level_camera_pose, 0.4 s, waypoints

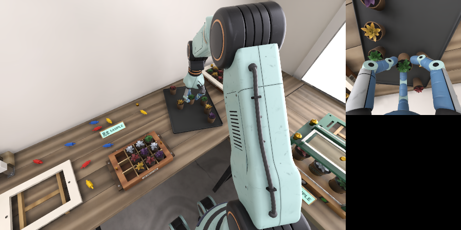R 95 584 585, 0 100 0, -98 0 19, 32, tips 0 -22 146, 22 13 146, -20 12 146. Base. Camera 657, 0 78 63, 100 0 0
R524646396500600500402500519032t500500500i500500500m500500500 B500500500

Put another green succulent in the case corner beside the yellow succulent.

R517632386500600500402500519017t500508497i489494496m511494495
